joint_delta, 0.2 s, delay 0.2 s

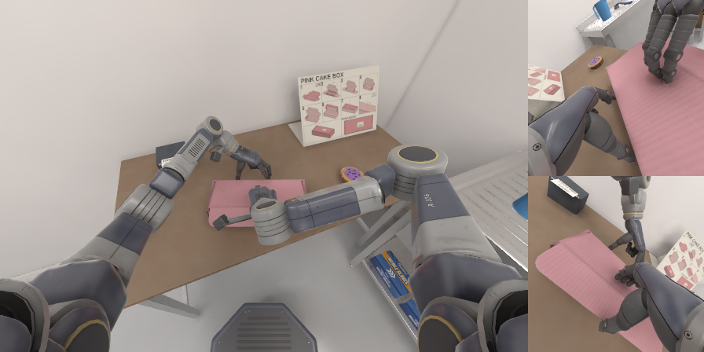R joints 14 78 -106 113 29 -86 100, 411 21 96, 10 2 -99, 98 15 10, 86, tips 15 -3 124, 21 97 125, 4 99 125, -13 98 122, -28 98 106. L joints 10 62 -47 37 83 -85 -72, 574 41 58, -17 -9 -98, -3 100 -9, 96, tips 15 12 123, 24 -106 124, 6 -106 125, -10 -40 67, -22 -39 60. Torso joints 573. Base. Head 0 50. Camera 112 0 629, 64 0 -77, 0 -100 0

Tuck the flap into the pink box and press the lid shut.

R479462422523354452584498t500500501i499499500m500497500r500500500l500500500 L500500500499500500499500t501500500i500500500m500500500r500500500l501500500 B500500500 E501500
